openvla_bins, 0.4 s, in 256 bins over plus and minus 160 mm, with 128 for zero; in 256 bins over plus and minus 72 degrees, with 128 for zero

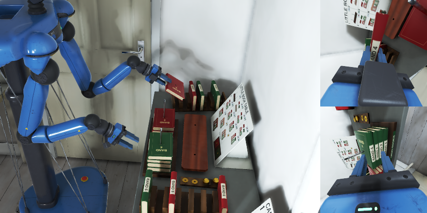R -128 174 1602, 80 46 38, -60 68 43, 43. L 43 -134 1873, 83 47 29, -55 69 46, 22. Base. Camera 1209, 2 -82 -57

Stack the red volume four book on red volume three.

128 128 128 128 128 128 116 103 158 89 127 147 106 0 128 128 128
